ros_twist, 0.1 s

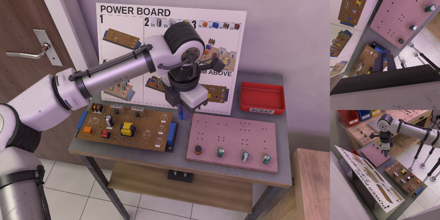R 728 84 123, 0 -1 -100, -39 -92 0, 11. Camera 376 -95 675, 49 33 -80, 49 -87 -6

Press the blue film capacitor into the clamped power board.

twist: {linear: {x: -0.082, y: 0.224, z: 0.007}, angular: {x: 0.01, y: 0.02, z: -0.73}}
gripper: {position: 0.000}
